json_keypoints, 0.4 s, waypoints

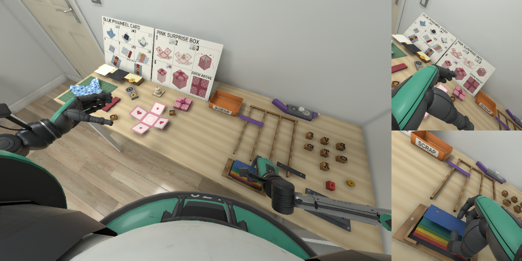R 284 -195 44, 10 15 -98, 94 -34 4, 16, tips 17 26 107, 17 69 108, 6 45 62, -10 42 56, -22 42 51. L 350 321 285, 43 -84 -34, -90 -44 -4, 96, tips 15 12 123, 21 -106 124, 4 -106 125, -13 -107 122, -28 -104 102. Base. Camera 81 9 618, 55 7 -84, 12 -99 0
{"right": {"points": [271.7, -213.7, 162.3, 267.0, -189.1, 43.5, 300.9, -201.5, 45.1], "thumb": [17.1, 25.8, 106.6], "index": [17.0, 68.6, 107.9], "middle": [6.4, 45.1, 62.5], "ring": [-9.8, 42.1, 56.3], "little": [-22.0, 41.7, 51.1]}, "left": {"points": [298.5, 422.0, 325.3, 297.7, 295.6, 283.0, 401.7, 346.8, 287.1], "thumb": [15.0, 12.0, 123.1], "index": [21.1, -105.6, 124.2], "middle": [4.0, -106.2, 125.3], "ring": [-12.6, -106.9, 121.5], "little": [-28.1, -104.4, 102.2]}, "base": [0.0, 0.0, 0.000]}

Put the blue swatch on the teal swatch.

{"right": {"points": [271.5, -213.7, 150.5, 273.7, -191.8, 32.0, 293.7, -199.1, 33.0], "thumb": [17.4, 32.4, 104.4], "index": [18.3, 63.2, 105.9], "middle": [6.4, 45.1, 62.4], "ring": [-9.9, 41.9, 56.5], "little": [-21.4, 40.8, 51.8]}, "left": {"points": [298.3, 421.8, 325.7, 297.4, 295.4, 283.4, 401.4, 346.5, 287.5]}, "base": [0.1, 0.5, 0.001]}
